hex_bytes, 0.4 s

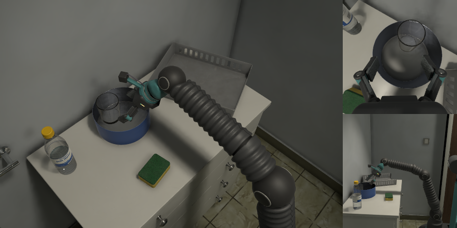R -148 795 624, -65 74 16, 20 -4 98, 90. Camera 1720, 0 80 60, 100 0 0

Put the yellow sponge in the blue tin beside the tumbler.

6876486AE9AD7E05060EF
